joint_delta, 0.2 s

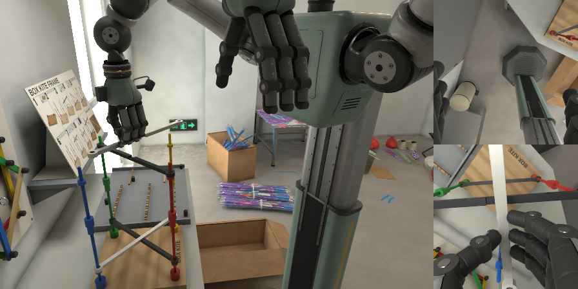R joints 124 17 -121 95 -68 31 48, 548 -95 424, -2 0 -100, -44 90 1, 6, tips 0 -14 144, 23 10 146, 0 10 146, -23 10 146. L joints 163 35 -138 112 -76 52 -122, 441 262 602, 0 0 -100, 0 -100 0, 126, tips 0 76 145, 23 -74 147, 0 -74 147, -23 -74 147. Torso joints 912. Base. Camera 657 570 670, -44 -81 -38, -88 47 2

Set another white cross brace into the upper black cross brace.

R493503500505505489504494t500519491i500491496m500489495r500491496 L500501500500500500499500 B500500500
